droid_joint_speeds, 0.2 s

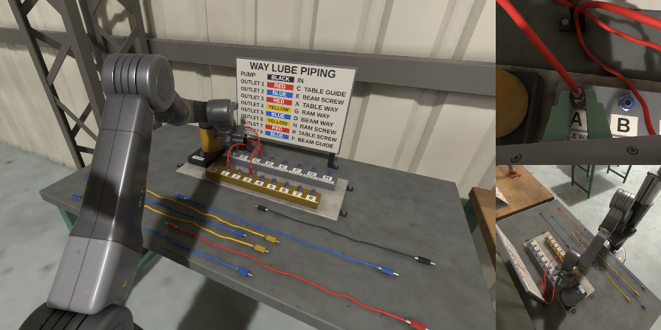R joints -21 53 58 -5 35 9, 800 197 870, 54 15 -83, 26 -97 -1, 13. Torso joints 350. Base. Camera 27 -307 1356, 74 42 -53, 49 -87 0

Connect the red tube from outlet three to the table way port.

[-0.01, 0.02, 0.00, -0.01, -0.01, 0.01, 1.00, 0.000, 0.000, 0.000, 0.00]
